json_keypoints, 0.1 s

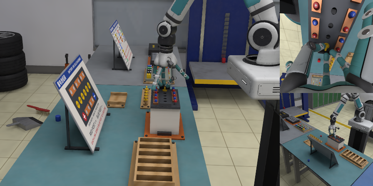R 411 -211 173, 0 0 -100, 67 -74 0, 20, tips 0 -18 147, 113 -36 129, 11 15 146, -11 14 147, -113 -37 129. Base. Camera 587 1311 684, -4 -94 -34, -100 4 1
{"arm": {"points": [410.8, -210.5, 292.7, 397.5, -196.3, 172.6, 424.0, -225.7, 172.8], "thumb": [0.0, -17.5, 146.8], "index": [112.7, -36.3, 128.9], "middle": [10.7, 14.5, 146.3], "ring": [-10.6, 14.4, 146.8], "little": [-113.3, -36.7, 128.8]}, "base": [0.0, 0.0, 0.000]}

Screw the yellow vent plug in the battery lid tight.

{"arm": {"points": [410.7, -210.4, 292.0, 392.6, -203.6, 171.9, 428.9, -218.2, 172.0], "thumb": [0.0, -17.4, 146.8], "index": [112.8, -36.3, 128.8], "middle": [10.8, 14.6, 146.3], "ring": [-10.4, 14.7, 146.3], "little": [-113.2, -36.6, 129.0]}, "base": [-0.1, -0.1, 0.000]}
